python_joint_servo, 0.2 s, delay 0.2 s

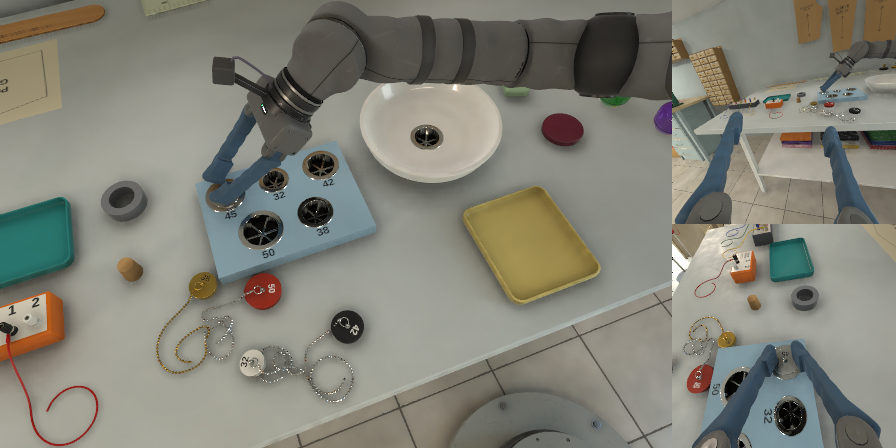R joints 49 33 -41 74 -133 64 -35, 756 -199 48, 58 46 -67, 62 -79 0, 23. L joints -27 53 17 120 135 -30 94, 489 322 147, 77 -64 -7, -61 -70 -35, 124. Camera 472 110 572, 18 -47 -86, -96 -28 -4
right.servo_j([0.862, 0.571, -0.721, 1.299, -2.316, 1.112, -0.619])
right.gripper.move(0.023)
left.servo_j([-0.475, 0.923, 0.290, 2.094, 2.358, -0.531, 1.637])
left.gripper.move(0.124)

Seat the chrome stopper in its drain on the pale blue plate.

right.servo_j([0.849, 0.562, -0.721, 1.279, -2.309, 1.089, -0.631])
left.servo_j([-0.473, 0.924, 0.288, 2.093, 2.358, -0.531, 1.638])
